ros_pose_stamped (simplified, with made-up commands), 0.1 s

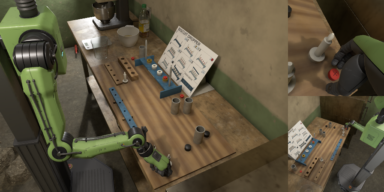R 475 -349 33, 0 0 -100, 83 -56 0, 40, tips 15 19 125, 24 74 126, 7 74 125, -10 41 66. Base. Camera 304 -884 969, 14 73 -66, 98 -18 0
pose: {position: {x: 0.4748, y: -0.3495, z: 0.0325}, orientation: {x: -0.882, y: -0.470, z: 0.002, w: 0.001}}
gripper: {position: 0.0399}
thumb: {thumb_x: 0.0149, thumb_y: 0.0194, thumb_z: 0.1247}
index: {index_x: 0.0239, index_y: 0.0743, index_z: 0.1256}
middle: {middle_x: 0.0068, middle_y: 0.0742, middle_z: 0.1251}
ring: {ring_x: -0.0099, ring_y: 0.0406, ring_z: 0.0660}
base: {forward: 0.0000, left: 0.0000, turn_left: 0.000}

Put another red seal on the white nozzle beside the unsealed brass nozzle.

pose: {position: {x: 0.4747, y: -0.3496, z: 0.0328}, orientation: {x: -0.882, y: -0.470, z: 0.002, w: 0.001}}
gripper: {position: 0.0266}
thumb: {thumb_x: 0.0148, thumb_y: 0.0289, thumb_z: 0.1247}
index: {index_x: 0.0239, index_y: 0.0653, index_z: 0.1256}
middle: {middle_x: 0.0058, middle_y: 0.0662, middle_z: 0.1251}
ring: {ring_x: -0.0102, ring_y: 0.0405, ring_z: 0.0655}
